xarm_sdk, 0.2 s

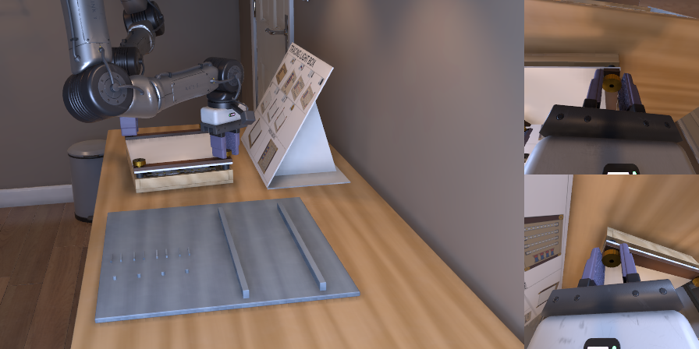R 318 -148 78, 0 0 -100, -81 -58 0, 27. L 100 107 77, 0 0 -100, 9 100 0, 27. Base. Camera 167 -1682 521, 14 94 -31, 99 -16 -3
right.set_servo_cartesian([317.7, -148.5, 77.6, 180.0, -0.2, -54.3])
right.set_gripper_position(241)
left.set_servo_cartesian([100.1, 107.1, 77.4, -179.9, 0.1, 175.0])
left.set_gripper_position(241)
base.move(0.0, 0.0, 0.0)

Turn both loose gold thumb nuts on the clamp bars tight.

right.set_servo_cartesian([317.0, -147.7, 78.6, 180.0, -0.2, -81.8])
right.set_gripper_position(5)
left.set_servo_cartesian([99.4, 106.7, 77.5, -179.9, 0.1, 152.5])
left.set_gripper_position(0)
